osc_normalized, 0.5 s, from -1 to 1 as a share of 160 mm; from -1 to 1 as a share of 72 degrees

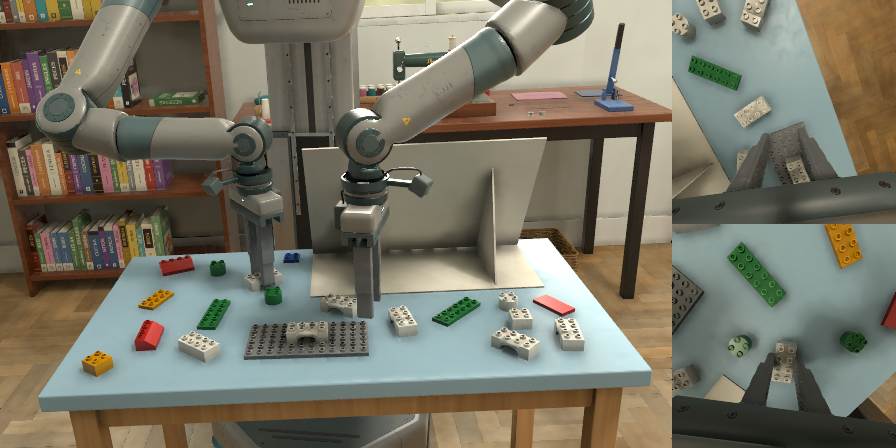R 365 -18 23, 0 0 -100, -74 -67 0, 31. L 553 208 72, 0 0 -100, 100 -7 0, 46. Base. Camera 1476 336 557, -92 -17 -36, -17 98 -5

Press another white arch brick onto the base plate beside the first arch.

[0.137, 0.039, 0.185, -0.001, 0.002, -0.020, 1.00, 0.015, 0.735, -0.031, 0.000, 0.003, -0.236, 0.28, 0.000, 0.000, 0.000]
